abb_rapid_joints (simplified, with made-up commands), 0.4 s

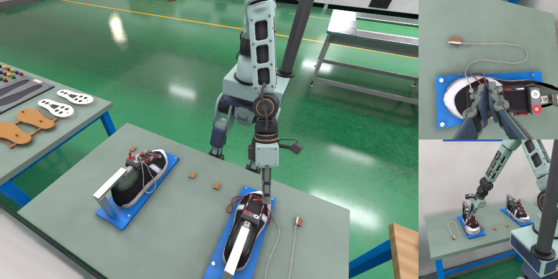R joints -2 34 22 120 -79 3 -8, 518 230 129, 37 29 -88, 88 18 43, 4. Torso joints 431. Base. Camera 892 206 698, -64 -30 -71, -44 90 2
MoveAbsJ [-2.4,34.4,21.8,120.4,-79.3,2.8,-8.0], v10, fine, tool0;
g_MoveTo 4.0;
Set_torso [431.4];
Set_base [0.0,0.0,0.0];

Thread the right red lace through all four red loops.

MoveAbsJ [2.1,35.2,25.6,120.5,-85.3,2.7,-4.7], v50, fine, tool0;
g_MoveTo 0.0;
